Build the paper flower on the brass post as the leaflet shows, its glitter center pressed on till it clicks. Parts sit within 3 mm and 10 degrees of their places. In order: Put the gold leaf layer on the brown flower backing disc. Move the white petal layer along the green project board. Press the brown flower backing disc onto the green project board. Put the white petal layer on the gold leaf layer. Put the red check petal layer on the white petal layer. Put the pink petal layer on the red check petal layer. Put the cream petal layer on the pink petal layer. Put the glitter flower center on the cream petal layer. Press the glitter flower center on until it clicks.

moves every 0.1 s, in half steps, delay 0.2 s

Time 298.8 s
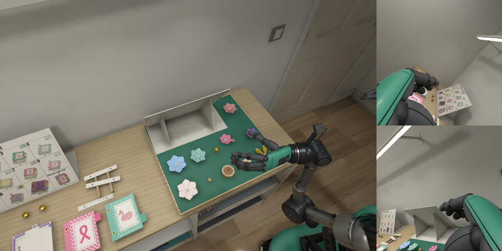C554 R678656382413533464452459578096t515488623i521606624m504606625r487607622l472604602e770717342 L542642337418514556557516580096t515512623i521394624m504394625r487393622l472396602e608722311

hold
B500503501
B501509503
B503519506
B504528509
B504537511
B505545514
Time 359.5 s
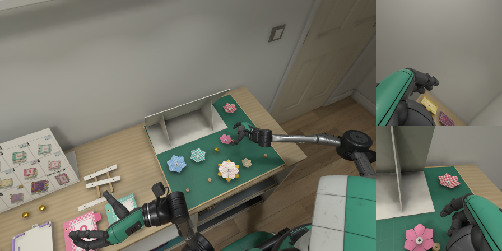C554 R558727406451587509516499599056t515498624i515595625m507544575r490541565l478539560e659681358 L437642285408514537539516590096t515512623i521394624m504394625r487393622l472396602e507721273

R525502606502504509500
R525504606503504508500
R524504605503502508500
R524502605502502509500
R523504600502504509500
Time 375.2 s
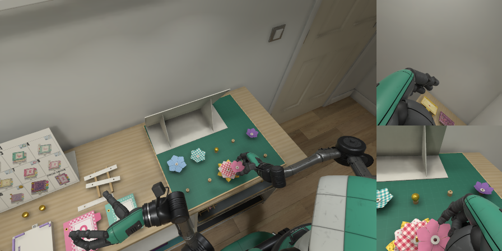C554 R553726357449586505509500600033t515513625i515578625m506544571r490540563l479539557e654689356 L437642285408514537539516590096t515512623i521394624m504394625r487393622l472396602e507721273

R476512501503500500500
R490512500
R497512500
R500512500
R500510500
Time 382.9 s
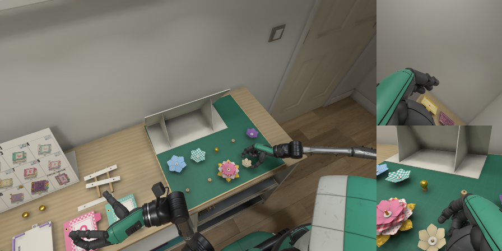C554 R571735369443575466447498585035t515513624i515581625m506543574r490540566l479539560e689679343 L437642285408514537539516590096t515512623i521394624m504394625r487393622l472396602e507721273

R500490500
R500480500
R503474500t500501500i500499500e503484500
R506476501
R513476508
R529470516500500497500
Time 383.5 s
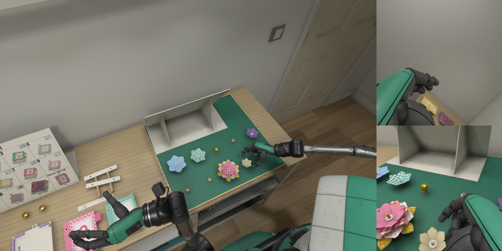C554 R571731369443575466447498585039t515510624i515584625m506543574r490540566l479539560e690676342 L437642285408514537539516590096t515512623i521394624m504394625r487393622l472396602e506722273

R537464522
R534470519500500497500
R522482513500500497500
R509492506
hold
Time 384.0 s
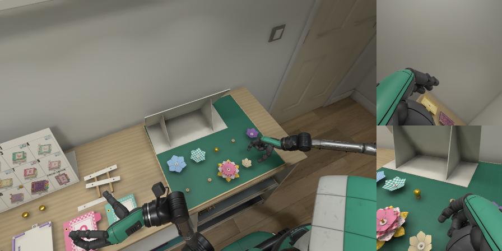C554 R578724373444576467448499585038t515510624i515583625m506543574r490540566l479539560e695672338 L437642285408514537539516590096t515512623i521394624m504394625r487393622l472396602e506722273

hold
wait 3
R503500500
hold
hold
hold
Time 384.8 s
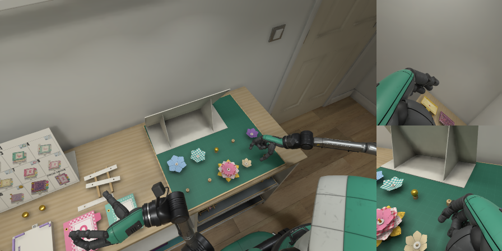C554 R579724374445577467447499585038t515510624i515583625m506543574r490540566l479539560e695672338 L437642285408514537539516590096t515512623i521394624m504394625r487393622l472396602e506722273

R495506496500504500500
R487512490498508501500
R475524484498514501500
R467532480500518503500
R466534478498518504500
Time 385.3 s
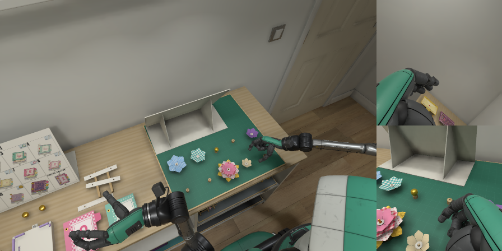C554 R577726372443576469452500588038t515510624i515583625m506543574r490540566l479539560e694673339 L437642285408514537539516590096t515512623i521394624m504394625r487393622l472396602e506721273

R474530482498516504500
R486524491500510503500
R494520495t500503500i500497500
R499516498t500508500i500491500
R500510500t500503500i500495500
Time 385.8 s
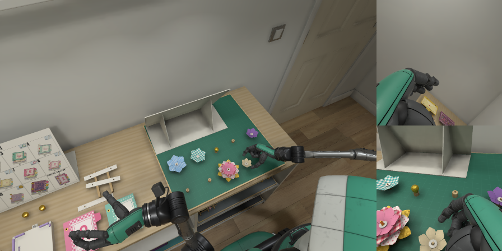C554 R571734368439575474461500592037t515511624i515582625m506543574r490540566l479539560e690680342 L437642285408514537539516590096t515512623i521394624m504394625r487393622l472396602e506721273

R500504500t500502500m500500499r500500499l500500499
Ri500499500m500501500r499500500l500499500
Rt500503500i500496500m500501500
Rt500504500m500500501r500500501
Rt500504500i500496500
Rt500504500i500497500l500501500
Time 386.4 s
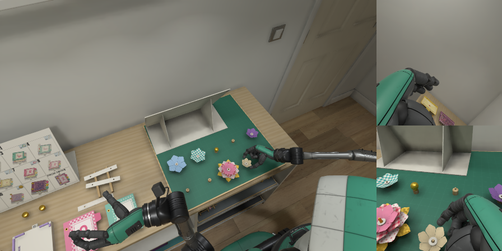C554 R571735368439575474461500592028t515517624i515575625m506544574r490540566l479539560e690680342 L437642285408514537539516590096t515512623i521394624m504394625r487393622l472396602e506722273

Rt500502500m500500499r500500499l500501499
Rm500500497r500500498l500501498
R500498500t500503500i500497500r500500497
R500492500m500500497l501500498
R500484500r500501498
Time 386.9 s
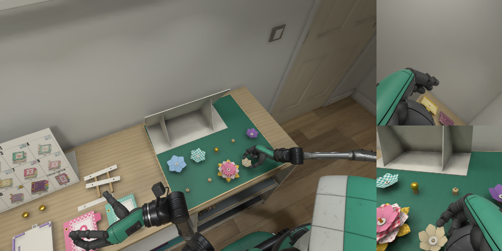C554 R571735368439575474461500592025t515518624i515573625m506544573r490540565l478540558e690680342 L437642285408514537539516590096t515512623i521394624m504394625r487393622l472396602e506722273

R500480500t500504499i500496499
R498480497
R488474494503500500500
R481474492t500498501i500502501m500500504r500499504l500500503
R486484495t500501500i500499500m500500503r500499502l500500502
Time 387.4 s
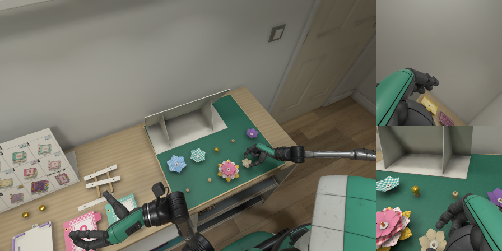C554 R570731368439575474461500592019t515523624i515569625m506544570r490541563l479539557e690679342 L437642285408514537539516590096t515512623i521394624m504394625r487393622l472396602e506722273

R496494498502500499500t500501500m500500501l500500501
Rt500501500i500501500m500500501r500500501l500500501
hold
Rt500498500i500504500
Rt500497500i500503500
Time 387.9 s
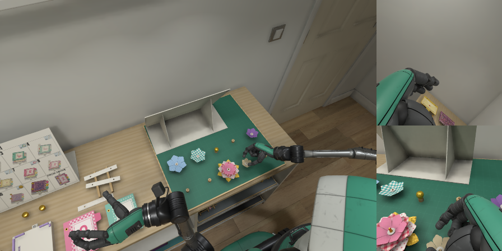C554 R568728367439575476461498592019t515523624i516570625m506543573r490540565l479539559e689679343 L437642285408514537539516590096t515512623i521394624m504394625r487393622l472396602e506722273

R503502500t500498500
R504504502500498500500t500495500i499505500
R506506501t500498500i499502500
R507506502498496501500t500494500i500506500
R507508502t500499500i500501500
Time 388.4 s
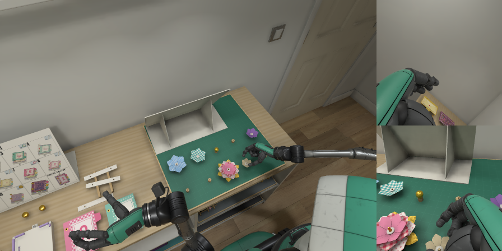C554 R569729367439575475460498592026t515519624i515575625m506543574r490540566l479539560e690679342 L437642285408514537539516590096t515512623i521394624m504394625r487393622l472396602e506722273

R508508504498496501500t500494500i500506500
R507508502t500495500
R507510502499496498500
R506512501
R504516502
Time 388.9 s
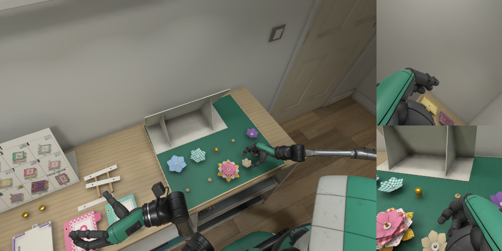C554 R571731368439575473458499591035t515512624i515582625m506543574r490540566l479539560e691678342 L437642285408514537539516590096t515512623i521394624m504394625r487393622l472396602e506722273

R501518502498500501500t500503500i500499500
R500516500t500507500i500493500
R500512500i500489500
Ri500495500
Rt500503500i500495500
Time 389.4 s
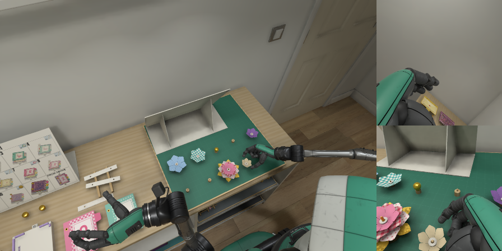C554 R571735368440574471457500590030t515515624i515578625m506543574r490540566l479539560e690680342 L437642285408514537539516590096t515512623i521394624m504394625r487393622l472396602e506722273

Rt500503500
Rt500499500i500499500
Rt501503500i501497500m500500499r500500499l500500499
Rm500500497r500500498l500500498
Rt500504500i500496500r500500497l500500497
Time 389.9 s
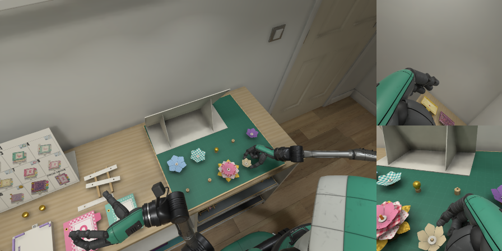C554 R571736368440574471457500590026t515517624i515574626m506543574r490540566l479539560e690680342 L437642285408514537539516590096t515512623i521394624m504394625r487393622l472396602e506722273

Rt500504499i500496499m500500497
Rt500505499i500495499r500501498l500500498
R500494500
R502486499t500504500
R500480497
R499482498
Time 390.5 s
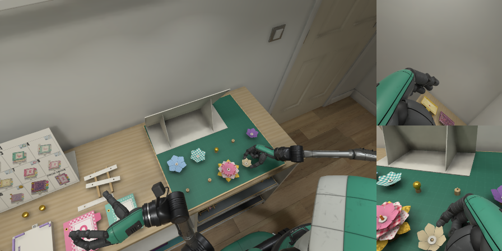C554 R571734368440574471457500590025t515518624i515573625m506543570r491541562l478539556e690679341 L437642285408514537539516590096t515512623i521394624m504394625r487393622l472396602e506722273

R490478497502500499500
R478468491503502500500
R461464484503504500500
R448468477504506499500
R450476480
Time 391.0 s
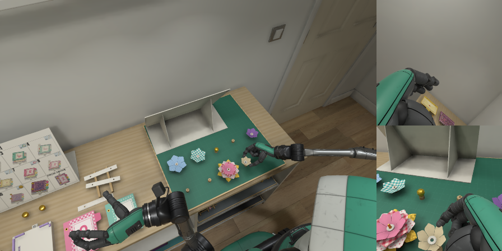C554 R567728366439575473458499591025t515518624i515573625m506543570r490541562l478539556e688679343 L437642285408514537539516590096t515512623i521394624m504394625r487393622l472396602e506722273

R464484485503504500500
R481492492
hold
hold
R500500500
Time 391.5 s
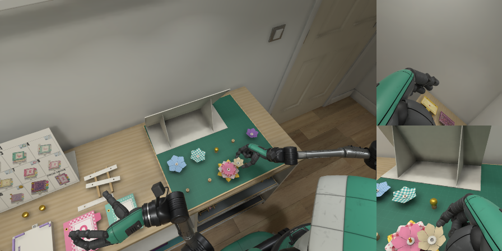C554 R559724363439576476460497592025t515518624i515573625m506543570r490541562l478539556e682682347 L437642285408514537539516590096t515512623i521394624m504394625r487393622l472396602e506722273

hold
R496500498
R491500494499500498500
R480500490
R469502486496500498500
R464502485496500498500e463506520
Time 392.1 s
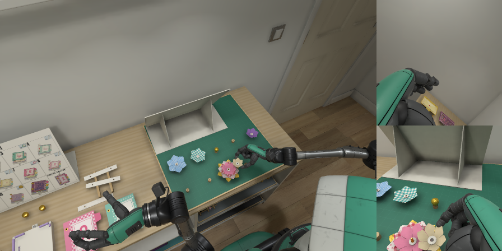C554 R557725362440576476460498592025t515518624i515573625m506543570r490541562l478539556e680683348 L437642285408514537539516590096t515512623i521394624m504394625r487393622l472396602e506721273

R462502483496500498500
R469502486
R477500490499500498500
hold
R496498498
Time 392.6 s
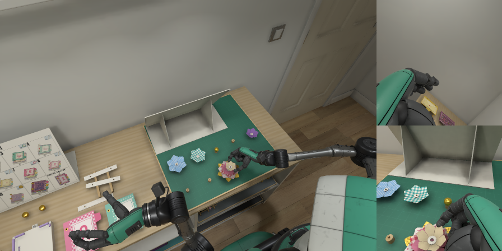C554 R549726359441576474460501592025t515518624i515573625m506543570r490541562l478539556e671685353 L437642285408515537539516590096t515512623i521394624m504394625r487393622l472396602e506722273

hold
R500500500
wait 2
R502502499498502501500
R502506499
R501510502498502501500
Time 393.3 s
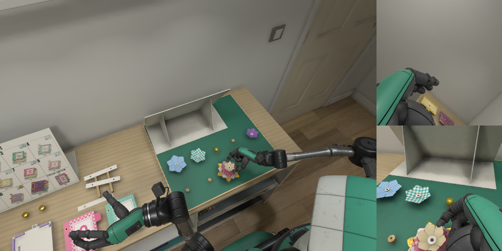C554 R548726359441576474460501592025t515518624i515573625m506543570r490541562l478539556e671685353 L437642285408514537539516590096t515512623i521394624m504394625r487393622l472396602e506722273

R501510502
R500510500
R500508500
hold
R499502498
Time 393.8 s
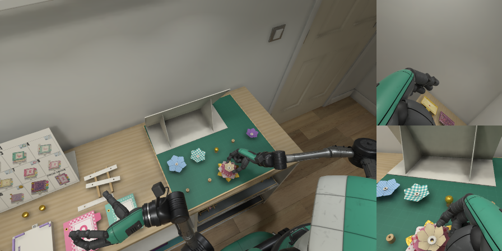C554 R548728359440576474462502592025t515518624i515573625m506543570r490541562l478539556e671687352 L437642285408514537539516590096t515512623i521394624m504394625r487393622l472396602e506722273

hold
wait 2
Rt500503500i500497500
Rt500501500i500499500
Rt500499500i500501500
Rt500498500i500502500
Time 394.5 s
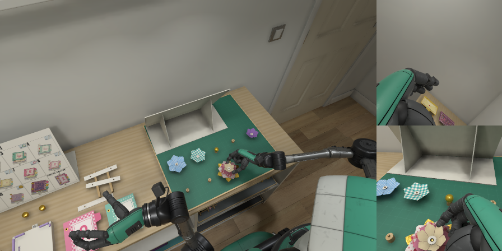C554 R548729359440576474462502592025t515518625i515573626m506543570r490541562l478539556e671687352 L437642285408514537539516590096t515512623i521394624m504394625r487393622l472396602e506722273

Rt500498500i500502500
Rt500497500i500503500
Rt500499500i500503500m500500501r500500501l500500501
Rm500500503r500500502l500500502
Rt500499500i500503500
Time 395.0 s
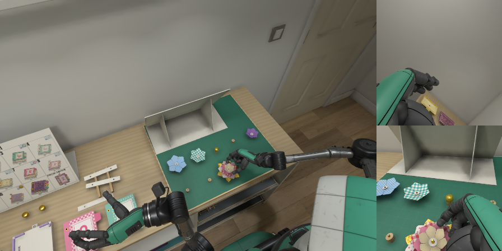C554 R548729359440576474462502592030t515515625i515576626m506543570r490541562l478539556e671687352 L437642285408514537539516590096t515512623i521394624m504394625r487393622l472396602e506722273

R502496499t500497500i500504500m500500503r500500502l500500502
R502492499
R500482500r500499502l501500501
R500476503t500502500i500499500l501500501
R499480508t501506500i501496500m500500499r499500499l501500499
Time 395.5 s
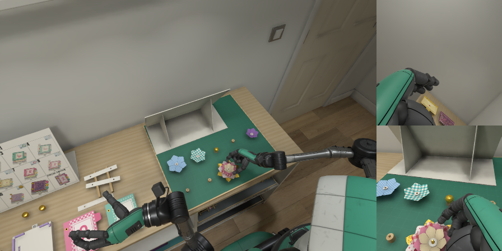C554 R548727358440576474462502592035t515512625i515581626m506543574r491541565l478539559e671686352 L437642285408514537539516590096t515512623i521394624m504394625r487393622l472396602e506722273

R496488521500498497500t500504500i500497500m500500501r499500500l500500501
R489494546502496496500t500505500i500495500
R485498569503494498500t500501500i500498500m500500501r500500501l500500501
R482502586505494496500t500503499i500496499m500500498r500500499l500500499
R480502593505494496500t500502500i500497500m500501500r501500500l501500500
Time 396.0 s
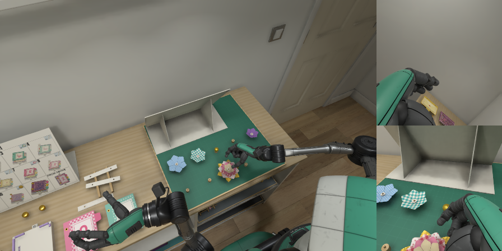C554 R546724367442577473459501591026t515518625i515576626m506543575r490540566l479539560e669683354 L437642285408514537539516590096t515512623i521394624m504394625r487393622l472396602e506722273

R480498590505494496500t500503500i500496500m500500499r500500499l500500499e465478516
R483496580505494496500t500499500i500501500m500500501r500500501l500500501
R487496560t500501500i500501500
R492498536502498499500t499500500i500501500
R498498517t500501500
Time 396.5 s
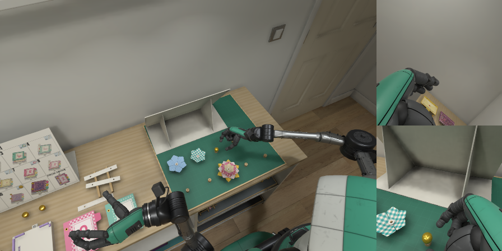C554 R542724389446580473455499589024t515520624i515574625m506543574r490540566l478539560e660679358 L437642285408514537539516590096t515512623i521394624m504394625r487393622l472396602e506722273

R499498506503500500500
hold
hold
R496506495
R490514493
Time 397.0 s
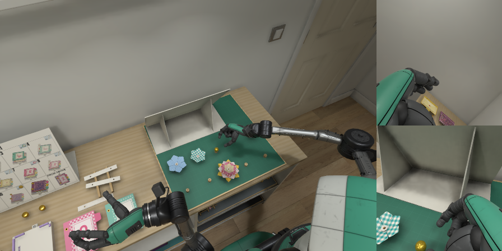C554 R541724391446580474454498589023t515521624i515574625m506543574r490540566l478539560e659679358 L437642285408514537539516590096t515512623i521394624m504394625r487393622l472396602e506722273

R479524486
R471532482
R472536483
R478532487
R490526493
